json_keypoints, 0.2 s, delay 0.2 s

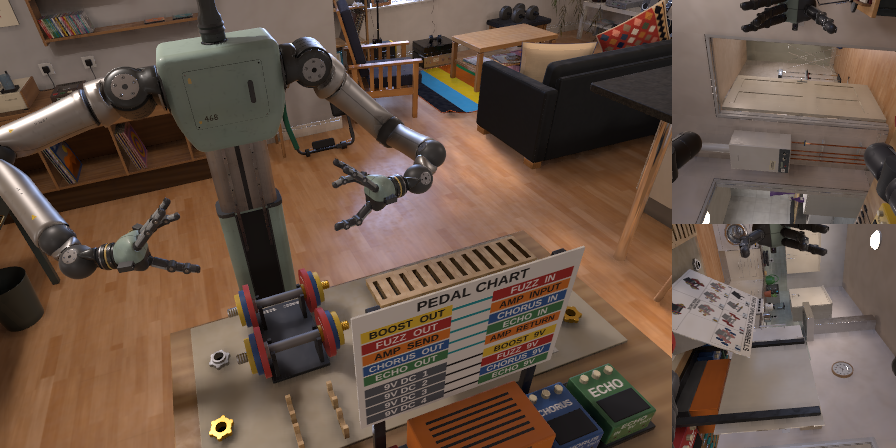R 439 -184 371, 18 98 4, -1 -4 100, 126, tips 0 -76 145, 23 101 131, 0 74 146, -23 103 129. L 438 186 371, 19 -98 4, 2 -4 -100, 100, tips 0 60 145, 23 -102 129, 0 -58 146, -23 -102 129. Base. Camera 1323 -58 980, -78 20 -59, 31 95 -8
{"right": {"points": [417.2, -302.0, 366.6, 440.0, -181.6, 298.0, 438.6, -186.8, 444.0], "thumb": [0.0, -75.5, 145.2], "index": [23.0, 100.6, 131.0], "middle": [0.0, 73.9, 146.3], "ring": [-23.0, 102.6, 129.2]}, "left": {"points": [415.5, 304.1, 365.6, 439.4, 184.0, 310.8, 437.3, 188.8, 430.8], "thumb": [0.0, 59.6, 145.2], "index": [23.0, -102.2, 129.4], "middle": [0.0, -58.2, 146.4], "ring": [-23.0, -102.3, 129.2]}, "base": [0.0, 0.0, 0.000]}

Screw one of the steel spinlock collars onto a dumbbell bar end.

{"right": {"points": [415.2, -302.3, 362.6, 438.3, -181.8, 294.1, 436.4, -187.0, 440.1], "thumb": [0.0, -75.4, 145.3], "index": [23.0, 103.6, 128.0], "middle": [0.0, 74.3, 146.2], "ring": [-23.0, 101.9, 129.4]}, "left": {"points": [413.5, 303.9, 361.9, 437.5, 183.8, 307.0, 435.0, 188.6, 427.1], "index": [23.0, -101.7, 129.3], "middle": [0.0, -57.9, 146.4]}}
